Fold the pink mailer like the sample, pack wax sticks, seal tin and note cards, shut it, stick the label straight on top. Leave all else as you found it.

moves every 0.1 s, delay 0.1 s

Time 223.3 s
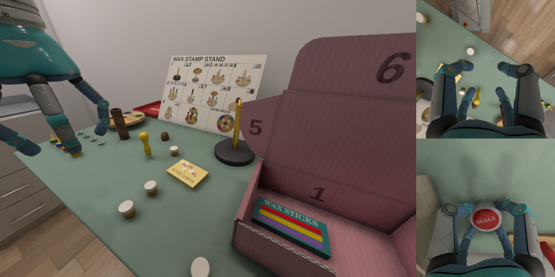C530 R633562323508600499474503597051t500468623i532500623m500533623r467500623e639486256 L448527299503600496432499427060t500536623i536500623m500463623r463500623e377476279 E497530

hold
R500493499
R500487500
R501483505
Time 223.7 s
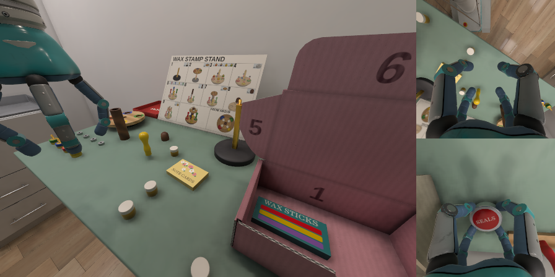C530 R633561323508600499474503597051t500468623i532500623m500533623r467500623e639486256 L448527299503600496432499427060t500536623i536500623m500463623r463500623e377476279 E497530

R501482511
R501485519
R501488524
R499489525
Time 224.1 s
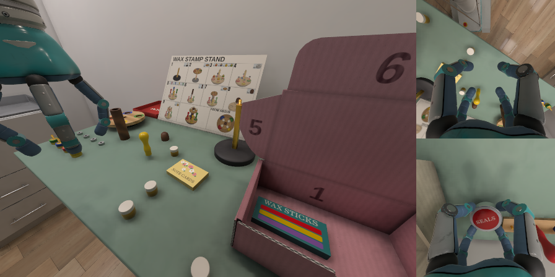C530 R634554330507600499474503597051t500468623i532500623m500533623r467500623e638485259 L448527299503600496432499427060t500536623i536500623m500463623r463500623e377476279 E497530

R497487521
R490481505
R482475488
R475470477501497500500
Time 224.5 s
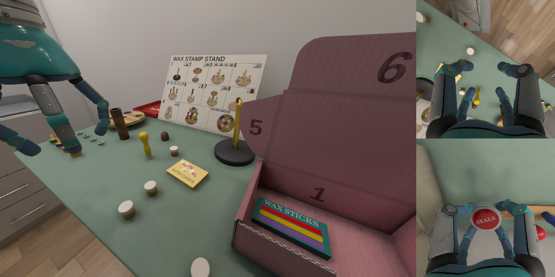C530 R630548335507600499474503597051t500468623i532500623m500533623r467500623e634485265 L448527299503600496432499427060t500536623i536500623m500463623r463500623e377476279 E497530

R470468474500493502500
R467469475500488504500
R467470478500484505500
R473476482500486504500
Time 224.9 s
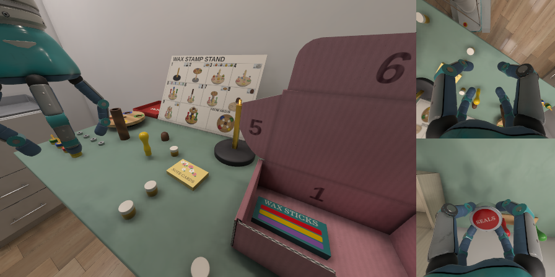C530 R617535325504600500461501592051t500468623i532500623m500533623r467500623e639477258 L448527299503600496432499427060t500536623i536500623m500463623r463500623e377476279 E497530

R481482487500490503500
R490490493499495502500
hold
hold
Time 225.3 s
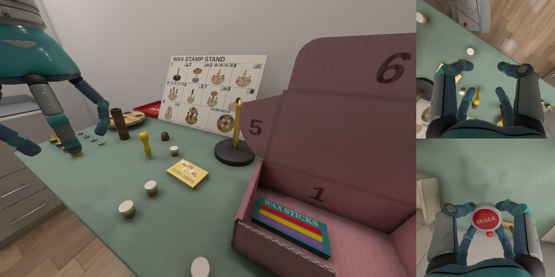C530 R610529321501600500450500587051t500468623i532500623m500533623r467500623e640474255 L448527299503600496432499427060t500536623i536500623m500463623r463500623e377476279 E497530

R500499499
B500500499
B500500490
B500500474
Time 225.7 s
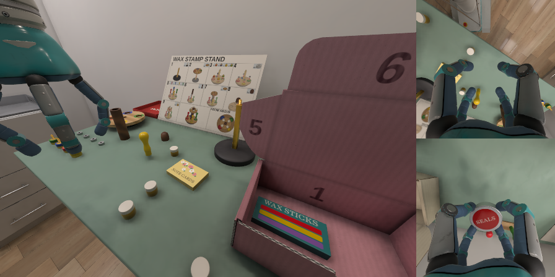C530 R610529321500600500450500587051t500468623i532500623m500533623r467500623e640474255 L448527299503600496432499427060t500536623i536500623m500463623r463500623e377476279 E497530

B500500456
R502498498 L501498499 B500498443
L501499500 B500497438
B500495437
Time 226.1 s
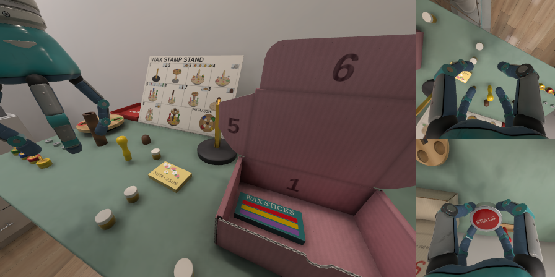C530 R610529321500600500450500587051t500468623i532500623m500533623r467500623e639474259 L448527299503600497432499427060t500536623i536500623m500463623r463500623e376476276 E497530

R500499499 L501499500 B501493443
L500499500 B500491456
B500490474
R498499501 B498488488
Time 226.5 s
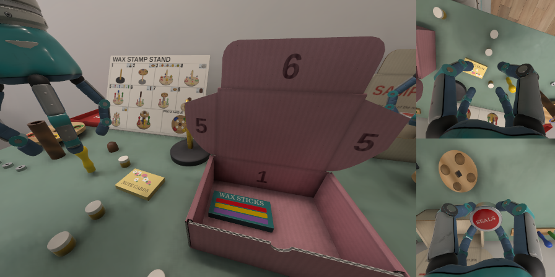C530 R610529320500600500450500587051t500468623i532500623m500533623r467500623e640473256 L448527299503600496432499427060t500536623i536500623m500463623r463500623e377476278 E497530

L499499498 B488487491
R499498499 L499498497 B473487480
R501496494 L500497495 B458491449
B448493431
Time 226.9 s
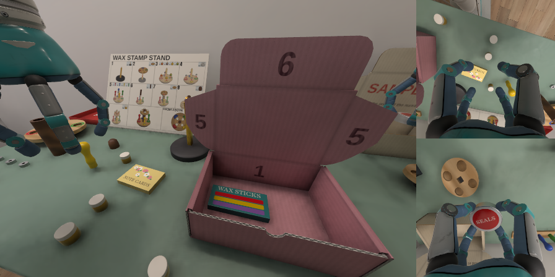C530 R610529321500600499450501587051t500468623i532500623m500533623r467500623e640474258 L448528299503600496432499427060t500536623i536500623m500463623r463500623e377476279 E497530

L502498498 B442493425
R500499500 B441493423
L500499501 B445492423
B454492430
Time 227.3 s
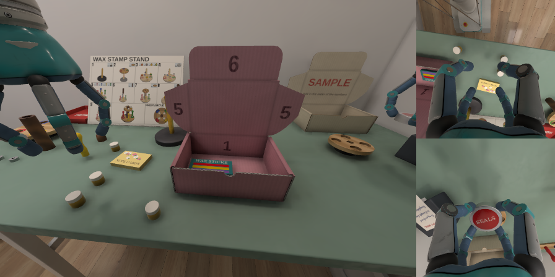C530 R610529321500600500450500587051t500468623i532500623m500533623r467500623e640474255 L448527299503600496432499427060t500536623i536500623m500463623r463500623e378476279 E497530

B466490441
B481490454
R498500503 L499500502
hold
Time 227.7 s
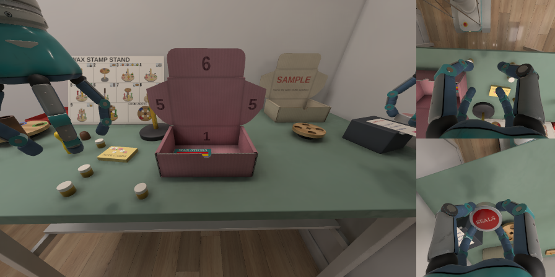C530 R610529321500600500450500587051t500468623i532500623m500533623r467500623e640474257 L449527299503600497432500427060t500536623i536500623m500463623r463500623e377476278 E497530

hold
R498497499 L497499498
hold
hold
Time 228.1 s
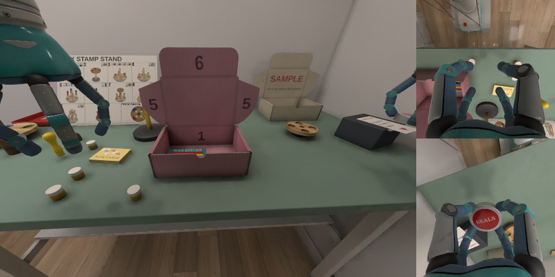C530 R610529321500600500450500587051t500468623i532500623m500533623r467500623e640474255 L448527299503600496432499427060t500536623i536500623m500463623r463500623e377476279 E497530

Rt500510497m499486496 L500499500
Rm499486496
Rm499486496
Rm499486496 B500500500
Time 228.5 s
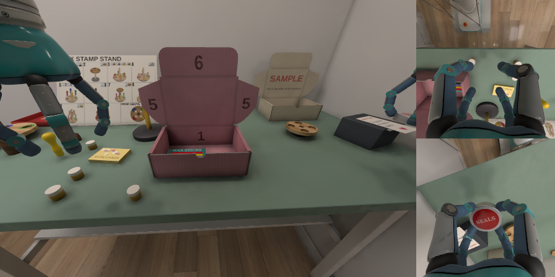C530 R610529321500600500450500587051t500468623i532500623m500533623r467500623e640474255 L448527299503600496432499427060t500536623i536500623m500463623r463500623e377476279 E497530

R493499500500499500500m499486496
R484499501500498500500m499486496
R471500503500496500500m499486496
R460500504500495500500m499486496
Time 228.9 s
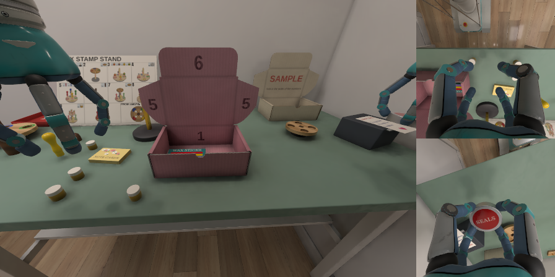C530 R605529321500600500449500586051t500468623i532500623m500533623r467500623e639475257 L448527299503600496432499427060t500536623i536500623m500463623r463500623e377476279 E497530

R454500505500495500500m499486496
R452500504500494500500m499486496
R452500504500494500500m498486496
R452500504501494501500m498486496
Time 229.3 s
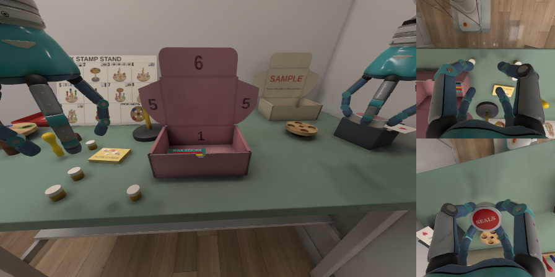C530 R585530324501600499441501581051t500469623i532500623m500533623r467500623e633480268 L448527299503600496432499427060t500536623i536500623m500463623r463500623e377476279 E497530

R452500505501494501500m498486496
R453501505500494500500m498486496
R453501505500494500500m498486496
R453500504500494501500m498486496
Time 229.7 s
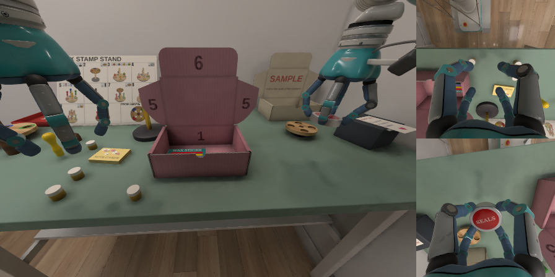C530 R567531327500600500435500576051t500469623i532500623m500533623r467500623e622485281 L448527299503600496432499427060t500536623i536500623m500463623r463500623e377476279 E497530

R452500504500494501500m498486496
R453500504501495500500m498486496
R452501505501497499500m498486496
R452501506501498498500m498486496
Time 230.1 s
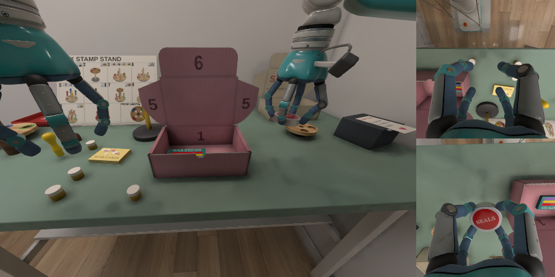C530 R543532330500600500428500570051t500469623i532500623m500533623r467500623e607488292 L448527299503600496432499427060t500536623i536500623m500463623r463500623e377476279 E497530

R452501506501499498500m498486496
R453502506501500498500m498486496
R453502506502500498500m498486496e454495512
R454502505502500497500m498486496
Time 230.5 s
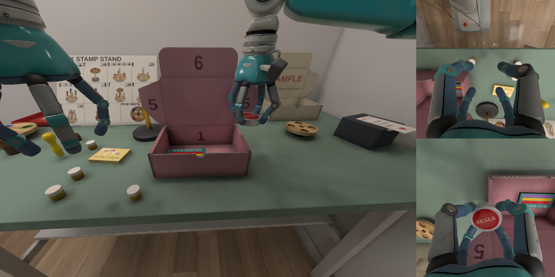C530 R522533333504600501428502569051t500469623i532500623m500533623r467500623e587489300 L448527299503600496432499427060t500536623i536500623m500463623r463500623e377476279 E497530

R461501504m498486496
R471501503501500499500m498486496
R484499502m498486496
R494499500m498486496
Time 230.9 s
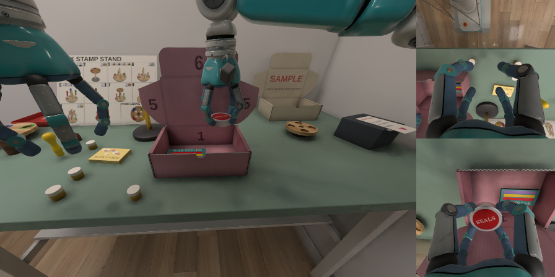C530 R507534336507600503428503569051t500469623i532500623m500533623r467500623e570487303 L448527299503600496432499427060t500536623i536500623m500463623r463500623e377476279 E497530

Rm498486496
Rm498486496
Rm498486496
R501503499m498486496
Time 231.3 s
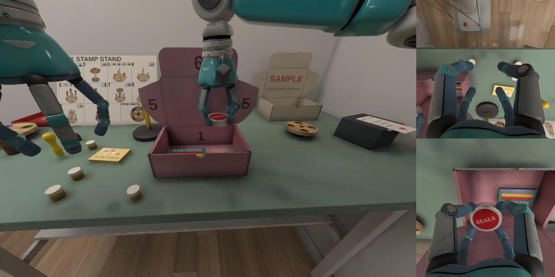C530 R507534336507600503428503569051t500469623i532500623m500533623r467500623e568487303 L448527299503600496432499427060t500536623i536500623m500463623r463500623e377476279 E497530

R501509500500500499500m498486496
R500518500m498486496
R500526500m498486496
R500529500500499500500m498486496
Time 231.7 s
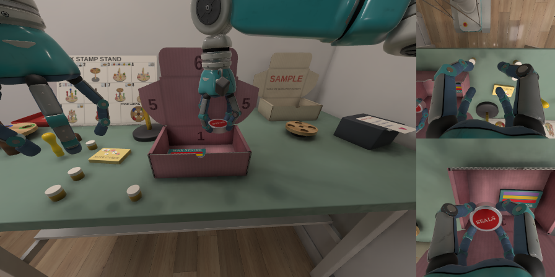C530 R507539336508600503428503569051t500469623i532500623m500533623r467500623e567489302 L448527299503600496432499427060t500536623i536500623m500463623r463500623e377476279 E497530

R500527500m498486496
R500526499500500500500m498486496
R500525498m498486496
R500520499i487501496m498486496r513501496
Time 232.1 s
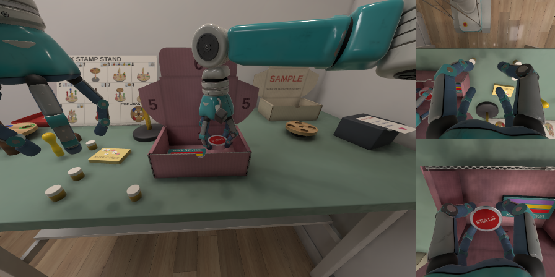C530 R507552336508600503427504568051t500469623i532500623m500533623r467500623e566496301 L448527299503600496432499427060t500536623i536500623m500463623r463500623e377476279 E497530

R500514499i487501496m498486496r513501496
R500507499i487501496m498486496r513501496
Rm498486497
Rm498486497
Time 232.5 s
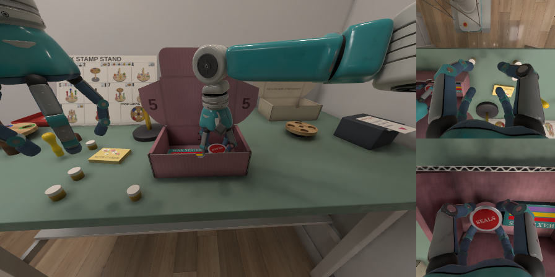C530 R507559336508600503427504569051t500469623i532500623m500533623r467500623e566499299 L448527299503600496432499427060t500536623i536500623m500463623r463500623e377476279 E497530

Rm498487497
Ri487501496m498486496r513501496
R500500499i487501496m498486496r513501496
R500503499i487501496m498486496r513501496
R500504499i487501496m498486496r513501496
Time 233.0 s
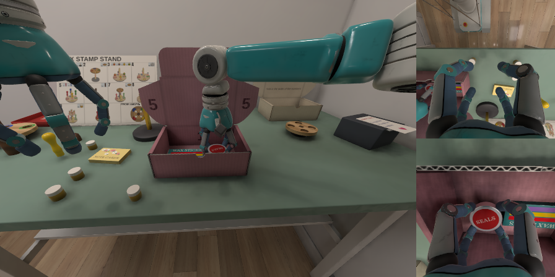C530 R507559336508600503427504569051t500469623i532500623m500533623r467500623e566500299 L448527299503600496432499427060t500536623i536500623m500463623r463500623e377476279 E497530

R500504499i487501496m498486496r513501496
R500504499i487501496m498486496r513501496
R500504499i487501496m498486496r513501496
R500504499i487501496m498486496r513501496
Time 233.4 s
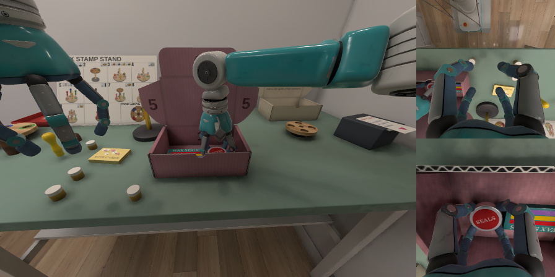C530 R507562336508600503427504569051t500469623i532500623m500533623r467500623e565501299 L448527299503600496432499427060t500536623i536500623m500463623r463500623e377476279 E497530

R500498499i487501497m498486496
Ri488501497m498487497
Rm498487496
Ri487501496m498486496
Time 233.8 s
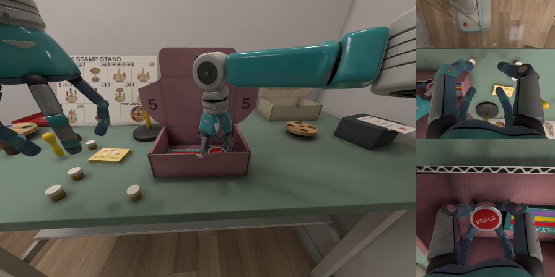C530 R507562336508600503427504569051t500468623i532500623m500533623r467500623e565501299 L448527299503600496432499427060t500536623i536500623m500463623r463500623e377476279 E497530

Ri487501496m498486496
Ri487501496m498486496
Rt500508497i489501497m498488497r512501497
Rt500504499i495500499m499495499r505500499
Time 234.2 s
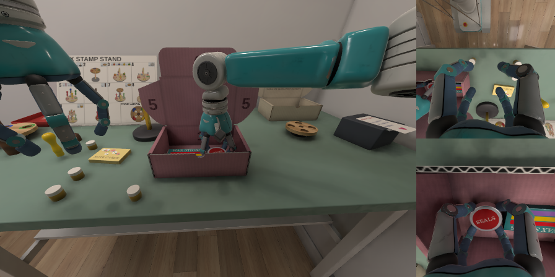C530 R507562336508600503427504569051t500468623i532500623m500533623r467500623e565501299 L448527299503600496432499427060t500536623i536500623m500463623r463500623e377476279 E497530

Rt500499500i501500500m500501500r499500500
Rt500498500i502500500m500502500r498500500
Rt500497500i503500500m500503500r497500500
Rt500496500i504500500m500504500r496500500
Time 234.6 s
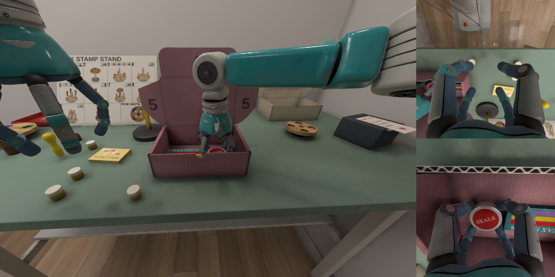C530 R507562336508600503427504569055t500467623i534500623m500535623r466500623e565501299 L448527299503600496432499427060t500536623i536500623m500463623r463500623e377476279 E497530

Rt500495500i504500500m500504500r496500500
hold
Ri502500500m500501500
hold
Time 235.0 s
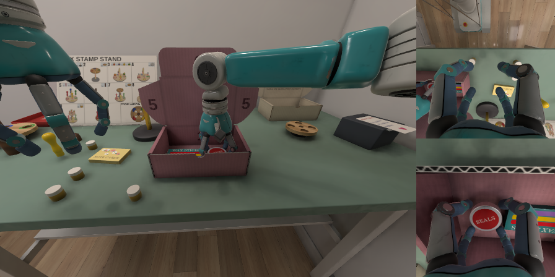C530 R507562336508600503427504569063t500462623i538500623m500539623r462500623e565501299 L448527299503600496432499427060t500536623i536500623m500463623r463500623e377476279 E497530

hold
hold
R501493499
R501486499
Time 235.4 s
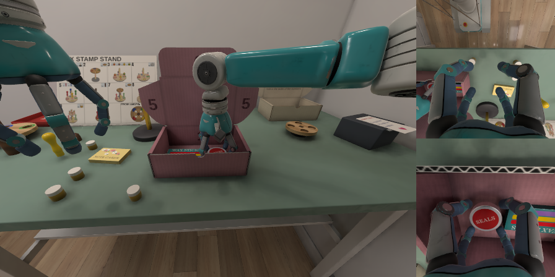C530 R507562336508600503427504569064t500461623i539500623m500539623r461500623e565501299 L448527299503600496432499427060t500536623i536500623m500463623r463500623e377476279 E497530

R500476500
R500467500
R501458499
R503453498500499501500
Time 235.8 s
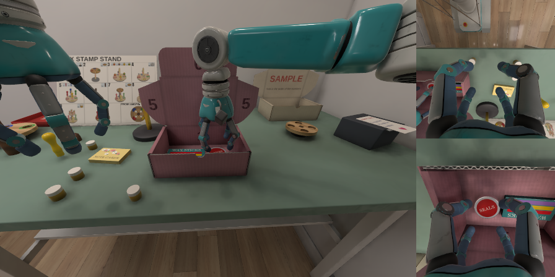C530 R507550336508600503427504569064t500461623i539500623m500539623r461500623e566497300 L448527299503600496432499427060t500536623i536500623m500463623r463500623e377476279 E497530

R512455496499495502500
R522462493499490502500
R531468491499485503500
R536472489499483505500
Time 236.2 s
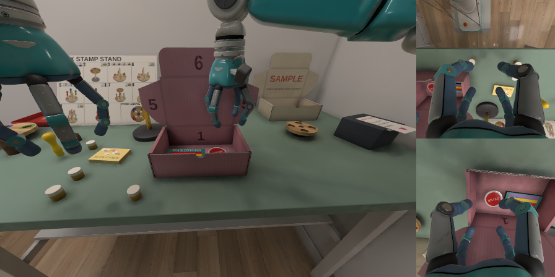C530 R512534335505600503422502563064t500461623i539500623m500539623r461500623e574489302 L448527299503600496432499427060t500536623i536500623m500463623r463500623e377476279 E497530

R538474488498482505500
R536475489498483504500e541487491
R529479491499486503500e533482492
R520484494499490503500e524484493
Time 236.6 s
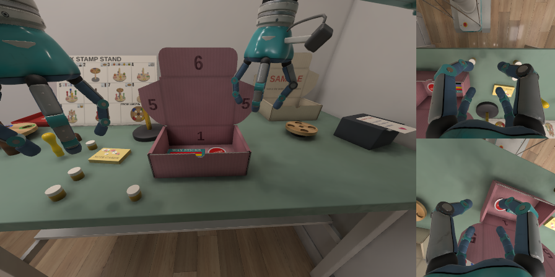C530 R529522330497600501408497538064t500461623i539500623m500539623r461500623e592485299 L448527299503600496432499427060t500536623i536500623m500463623r463500623e377476279 E497530

R510492496499495501500e512491496
R503497498e503497499
R500499499e500500500
R500498500500500500500e500500500
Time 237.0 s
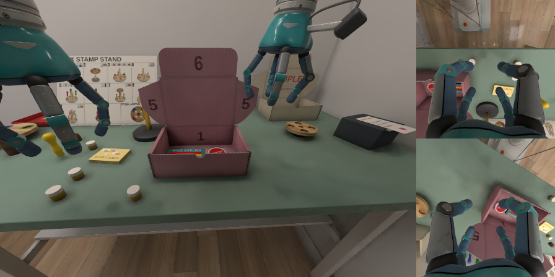C530 R533519328495600500405495532064t500461623i539500623m500539623r461500623e599480297 L448528299503600496432499427060t500536623i536500623m500463623r463500623e377476279 E497530

Re500500500
R500499499
hold
L499499501t500505500i504500500m500496500r496500500
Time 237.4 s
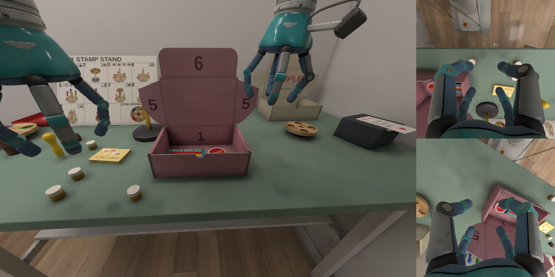C530 R533519328495600500405495532064t500461623i539500623m500539623r461500623e599480297 L448528299503600496432499427060t500536623i536500623m500463623r463500623e377476279 E497530

L495501508500501500500t500513500i513500500m500487500r487500500
L490503518501502500500t500520500i521500500m500480500r480500500
L485506530501503501500t500521500i525500500m500475500r475500500
L480508539501504501500t500517500
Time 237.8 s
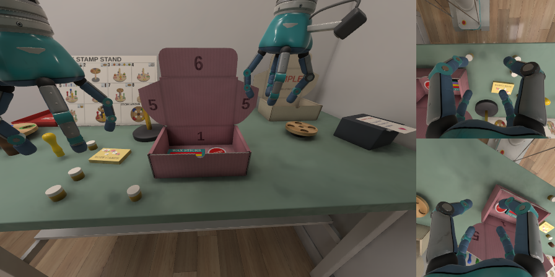C530 R533519328495600500405495532064t500461623i539500623m500539623r461500623e599480297 L446528303503600497431500428082t500548623i547500623m500453623r453500624e377477278 E497530

L478509543501505501500
L477508543502505501500
L478508543502504501500
L479509542502504501500
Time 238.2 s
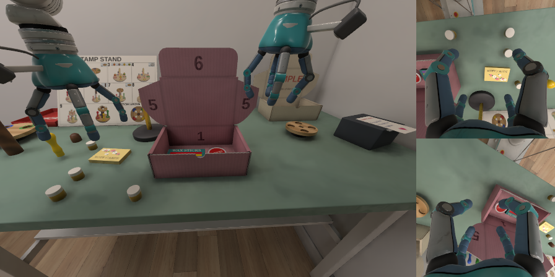C530 R533519328495600500405495532064t500461623i539500623m500539623r461500623e599480297 L435533324501600498426500433117t500565623i565500623m500435623r435500624e378479279 E497530

L482514535502504501500
L487520525
L493529512501501500500
L497534503
